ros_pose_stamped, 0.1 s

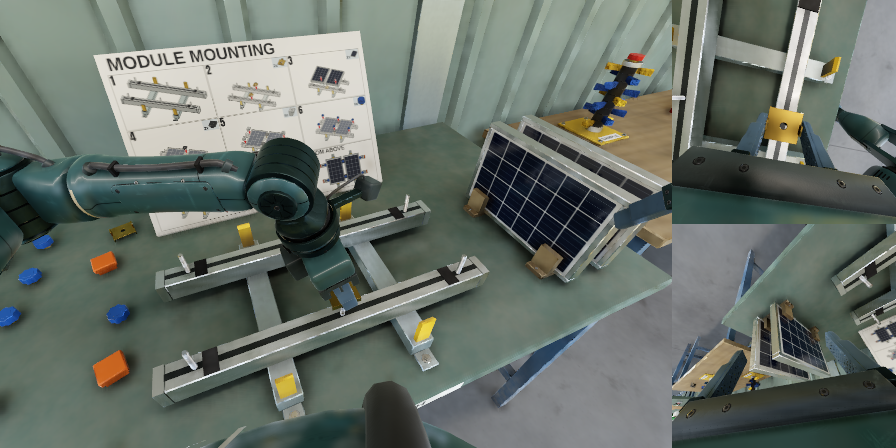R 437 -352 260, 51 -1 -86, 0 100 -1, 110. L 375 44 139, 15 -25 -96, -87 -50 0, 46. Base. Head 8 43. Camera 111 12 508, 72 11 -68, 15 -99 0
right_pose: {position: {x: 0.4372, y: -0.3522, z: 0.2595}, orientation: {x: -0.003, y: 0.965, z: -0.006, w: 0.263}}
right_gripper: {position: 0.1100}
left_pose: {position: {x: 0.3753, y: 0.0443, z: 0.1393}, orientation: {x: 0.857, y: -0.495, z: 0.128, w: 0.072}}
left_gripper: {position: 0.0459}
base: {forward: 0.0000, left: 0.0000, turn_left: 0.000}
head: {pan: 0.148, tilt: 0.750}

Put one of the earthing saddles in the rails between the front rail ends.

right_pose: {position: {x: 0.4371, y: -0.3523, z: 0.2594}, orientation: {x: -0.003, y: 0.965, z: -0.006, w: 0.263}}
left_pose: {position: {x: 0.3755, y: 0.0428, z: 0.1388}, orientation: {x: 0.857, y: -0.494, z: 0.128, w: 0.072}}
left_gripper: {position: 0.0361}
base: {forward: -0.0001, left: -0.0001, turn_left: 0.000}
